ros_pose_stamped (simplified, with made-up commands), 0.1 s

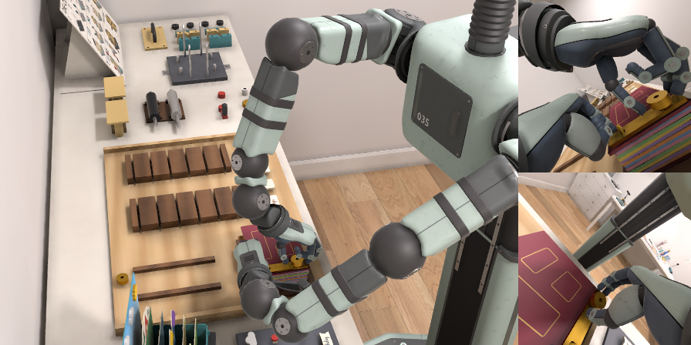R 366 -77 85, 1 0 -100, -97 26 -1, 31, tips 13 17 105, 20 61 105, 5 61 105, -8 34 55. L 436 -114 75, -34 -50 -80, 7 83 -55, 0, tips 18 -37 68, 16 -33 101, 5 -36 63, -8 -34 56. Base. Camera 905 812 1087, -36 -71 -60, -89 45 1
right_pose: {position: {x: 0.3662, y: -0.0767, z: 0.0848}, orientation: {x: -0.610, y: 0.792, z: -0.002, w: 0.003}}
right_gripper: {position: 0.0312}
right_thumb: {thumb_x: 0.0126, thumb_y: 0.0174, thumb_z: 0.1045}
right_index: {index_x: 0.0197, index_y: 0.0611, index_z: 0.1052}
right_middle: {middle_x: 0.0052, middle_y: 0.0613, middle_z: 0.1051}
right_ring: {ring_x: -0.0083, ring_y: 0.0341, ring_z: 0.0552}
left_pose: {position: {x: 0.4359, y: -0.1141, z: 0.0752}, orientation: {x: -0.082, y: -0.945, z: 0.278, w: 0.154}}
left_gripper: {position: 0.0000}
left_thumb: {thumb_x: 0.0178, thumb_y: -0.0369, thumb_z: 0.0678}
left_index: {index_x: 0.0158, index_y: -0.0330, index_z: 0.1013}
left_middle: {middle_x: 0.0053, middle_y: -0.0363, middle_z: 0.0628}
left_ring: {ring_x: -0.0082, ring_y: -0.0339, ring_z: 0.0561}
base: {forward: 0.0000, left: 0.0000, turn_left: 0.000}

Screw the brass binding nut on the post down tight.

right_pose: {position: {x: 0.3669, y: -0.0760, z: 0.0844}, orientation: {x: -0.610, y: 0.792, z: -0.002, w: 0.002}}
right_gripper: {position: 0.0264}
right_thumb: {thumb_x: 0.0126, thumb_y: 0.0214, thumb_z: 0.1045}
right_index: {index_x: 0.0197, index_y: 0.0571, index_z: 0.1052}
right_middle: {middle_x: 0.0052, middle_y: 0.0573, middle_z: 0.1051}
right_ring: {ring_x: -0.0083, ring_y: 0.0341, ring_z: 0.0553}
left_pose: {position: {x: 0.4347, y: -0.1131, z: 0.0701}, orientation: {x: -0.081, y: -0.945, z: 0.275, w: 0.156}}
left_thumb: {thumb_x: 0.0186, thumb_y: -0.0370, thumb_z: 0.0682}
left_index: {index_x: 0.0175, index_y: -0.0283, index_z: 0.0988}
left_middle: {middle_x: 0.0054, middle_y: -0.0361, middle_z: 0.0632}
left_ring: {ring_x: -0.0080, ring_y: -0.0341, ring_z: 0.0556}
base: {forward: 0.0000, left: 0.0001, turn_left: 0.000}
